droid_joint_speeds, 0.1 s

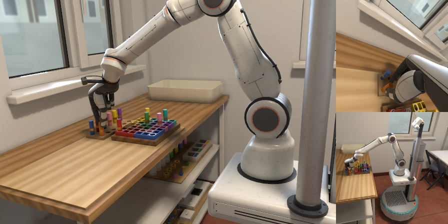R joints -2 18 103 -50 33 53, 721 -35 82, 6 -3 -100, 88 -46 7, 4, tips 22 47 176, 22 84 178, 9 62 104, -14 57 93, -30 56 84. Torso joints 355. Base. Camera -63 840 426, 46 -85 -27, -89 -46 -5

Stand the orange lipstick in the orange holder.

[0.00, 0.00, 0.00, 0.00, 0.00, 0.00, 1.00, 0.000, 0.009, -0.002, 0.000, 0.000, 0.000, 0.000, 0.005, -0.013, 0.000, 0.002, -0.010, 0.002, 0.005, -0.010, 0.000, 0.000, 0.000, 0.00]
